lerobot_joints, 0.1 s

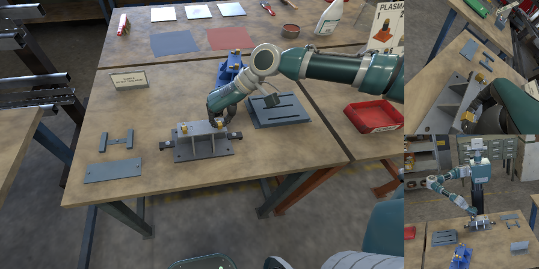R joints 99 58 -109 105 122 -52 -55, 480 -130 104, 0 0 -100, 4 100 0, 3, tips 15 34 124, 16 58 126, 6 44 64, -10 41 57, -21 41 52. Torso joints 725. Base. Head -10 54. Camera 126 -16 556, 58 -10 -81, -17 -99 0
{"j1.pos": 99.1, "j2.pos": 57.6, "j3.pos": -109.5, "j4.pos": 104.6, "j5.pos": 121.7, "j6.pos": -52.2, "j7.pos": -54.7, "grip.pos": 3, "thumb_x.pos": 15.1, "thumb_y.pos": 33.8, "thumb_z.pos": 124.3, "index_x.pos": 16.4, "index_y.pos": 58.2, "index_z.pos": 125.7, "middle_x.pos": 6.3, "middle_y.pos": 44.4, "middle_z.pos": 64.1, "ring_x.pos": -9.7, "ring_y.pos": 41.1, "ring_z.pos": 57.0, "little_x.pos": -21.4, "little_y.pos": 40.5, "little_z.pos": 51.5, "t1.pos": 724.7, "forward.pos": 0.0, "left.pos": 0.0, "turn_left.pos": 0.0, "pan.pos": -9.7, "tilt.pos": 53.9}

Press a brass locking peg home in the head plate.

{"j1.pos": 99.3, "j2.pos": 58.0, "j3.pos": -109.9, "j4.pos": 105.4, "j5.pos": 120.3, "j6.pos": -50.6, "j7.pos": -52.4, "grip.pos": 0, "thumb_x.pos": 16.0, "thumb_y.pos": 42.5, "thumb_z.pos": 121.4, "index_x.pos": 17.6, "index_y.pos": 48.9, "index_z.pos": 122.7, "middle_x.pos": 6.3, "middle_y.pos": 44.3, "middle_z.pos": 62.9, "ring_x.pos": -10.5, "ring_y.pos": 41.7, "ring_z.pos": 56.7, "little_x.pos": -21.0, "little_y.pos": 40.4, "little_z.pos": 51.4, "t1.pos": 725.5, "forward.pos": 0.0, "left.pos": 0.0, "turn_left.pos": 0.0, "pan.pos": -9.6, "tilt.pos": 53.9}
